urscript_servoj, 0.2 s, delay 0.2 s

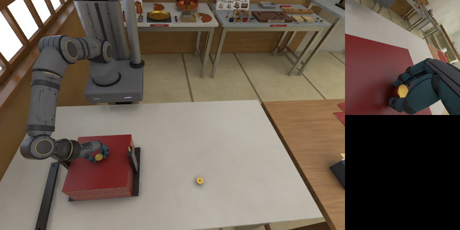R joints 14 53 10 66 25 84 -139, 520 32 141, 8 9 -99, -55 84 3, 20, tips 12 21 104, 20 52 105, 6 54 106. Torso joints 592. Base. Camera 837 256 754, -63 9 -77, 10 99 4
servoj([0.2377, 0.9311, 0.1818, 1.1464, 0.4400, 1.4624, -2.4261])
rq_move(193)
set_thumb([0.012, 0.021, 0.104])
set_index([0.020, 0.052, 0.105])
set_middle([0.006, 0.054, 0.106])
set_torso([0.592])
set_base([0.000, 0.000, 0.0000])

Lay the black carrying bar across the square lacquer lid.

servoj([0.2828, 0.8646, 0.1781, 1.1453, 0.4551, 1.5262, -2.3889])
rq_move(97)
set_thumb([0.013, 0.008, 0.105])
set_index([0.020, 0.070, 0.105])
set_middle([0.006, 0.070, 0.105])
set_base([0.000, 0.000, -0.0001])
